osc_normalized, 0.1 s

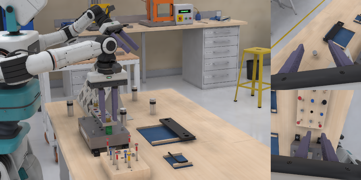R 469 -353 172, 0 1 -100, -95 -31 0, 29. L 555 192 322, 67 -37 -64, -48 -88 0, 72. Base. Camera 557 -1681 636, 0 96 -27, 100 -1 -3

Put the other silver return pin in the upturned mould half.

[0.021, -0.132, -0.005, 0.000, 0.000, 0.000, 0.55, 0.000, 0.000, 0.000, 0.000, 0.000, 0.000, -0.12, 0.000, 0.000, 0.000]
